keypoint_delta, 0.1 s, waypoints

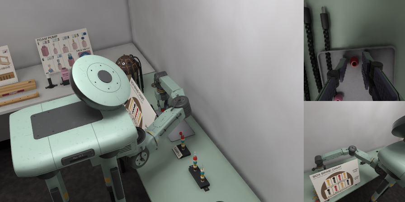R -42 1288 1764, -2 100 8, 96 0 28, 29. Base. Camera 2096, -5 57 82, 100 9 0

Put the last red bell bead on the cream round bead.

R500502500500499500500499500 B499500500
